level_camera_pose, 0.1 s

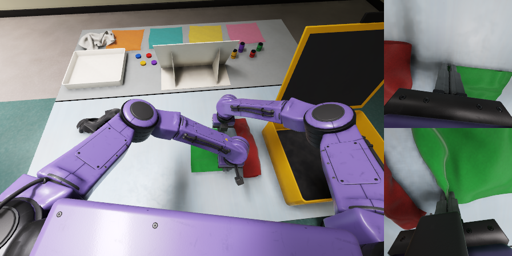R 141 747 409, 0 100 0, -100 0 0, 6. L 152 746 222, 0 100 0, -100 0 0, 6. Base. Head 6 60. Camera 772, 0 87 50, 100 0 0
R535687352500600500400500500006 L538686306500600500400500500006 B500500500 E500500

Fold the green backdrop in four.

R535687352500600500400500500005 L538686306500600500400500500002 E500499
